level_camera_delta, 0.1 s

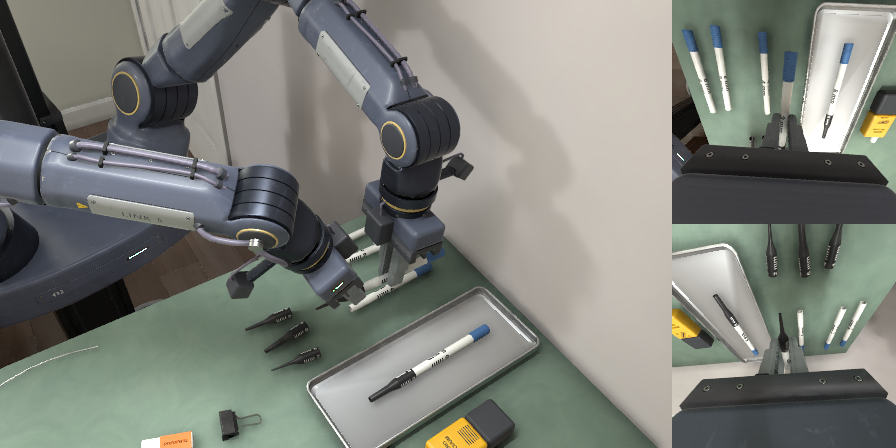R 14 627 520, 41 88 24, -49 0 87, 14. L 69 629 551, -9 99 -5, 50 0 -87, 11. Camera 728, -1 70 72, 100 1 0

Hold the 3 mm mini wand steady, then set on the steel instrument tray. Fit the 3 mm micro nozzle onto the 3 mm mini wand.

R496499498500500500486 L497500498500500501489
